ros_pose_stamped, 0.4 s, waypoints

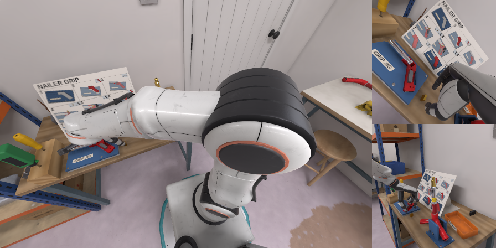R 439 347 71, 4 -16 -99, 97 22 1, 27, tips 21 32 177, 22 100 178, 9 61 105, -14 57 94, -30 55 85. Base. Camera 13 135 615, 59 -18 -78, -29 -96 0
pose: {position: {x: 0.4387, y: 0.3474, z: 0.0715}, orientation: {x: 0.621, y: 0.780, z: -0.051, w: 0.069}}
gripper: {position: 0.0272}
thumb: {thumb_x: 0.0211, thumb_y: 0.0324, thumb_z: 0.1768}
index: {index_x: 0.0215, index_y: 0.1003, index_z: 0.1780}
middle: {middle_x: 0.0091, middle_y: 0.0615, middle_z: 0.1049}
ring: {ring_x: -0.0139, ring_y: 0.0572, ring_z: 0.0937}
little: {little_x: -0.0304, little_y: 0.0553, little_z: 0.0848}
base: {forward: 0.0000, left: 0.0000, turn_left: 0.000}

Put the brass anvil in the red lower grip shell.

pose: {position: {x: 0.4396, y: 0.3472, z: 0.0567}, orientation: {x: 0.620, y: 0.780, z: -0.051, w: 0.069}}
gripper: {position: 0.0178}
thumb: {thumb_x: 0.0221, thumb_y: 0.0414, thumb_z: 0.1758}
index: {index_x: 0.0225, index_y: 0.0933, index_z: 0.1770}
middle: {middle_x: 0.0091, middle_y: 0.0615, middle_z: 0.1039}
ring: {ring_x: -0.0139, ring_y: 0.0572, ring_z: 0.0927}
little: {little_x: -0.0304, little_y: 0.0553, little_z: 0.0838}
base: {forward: 0.0001, left: -0.0001, turn_left: 0.000}
